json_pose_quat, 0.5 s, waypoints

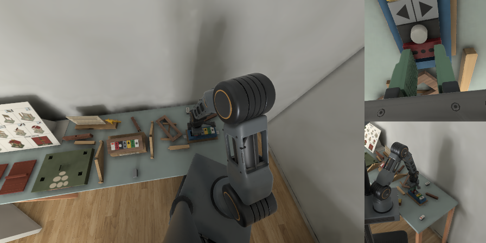R 328 251 75, -1 -1 -100, -85 -53 1, 25. Base. Head 24 61. Camera 0 193 775, 45 20 -87, 40 -92 0
{"arm": {"position": [0.328, 0.251, 0.075], "rotation": [0.006, 0.875, -0.483, -0.004], "gripper": 0.025}, "base": [0.000, 0.000, 0.000], "head": [0.411, 1.059]}

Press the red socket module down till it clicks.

{"arm": {"position": [0.328, 0.251, 0.057], "rotation": [0.008, 0.873, -0.487, -0.003]}}
